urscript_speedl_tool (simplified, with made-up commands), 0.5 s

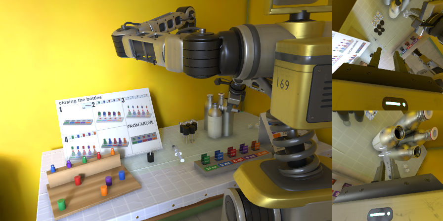R 275 373 1118, -9 84 54, 26 -50 83, 15. L 95 169 1041, 10 98 14, 80 0 -60, 35. Base. Camera 1293, -1 31 95, 100 4 0

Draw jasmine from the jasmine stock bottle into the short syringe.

right: speedl(in_tool([0.043, 0.067, -0.070, -0.51, 0.26, 0.70]), a=5)
right: rq_move(255)
left: speedl(in_tool([0.000, 0.000, 0.000, 0.00, 0.00, 0.00]), a=5)
left: rq_move(174)
set_base([0.000, 0.000, 0.000])
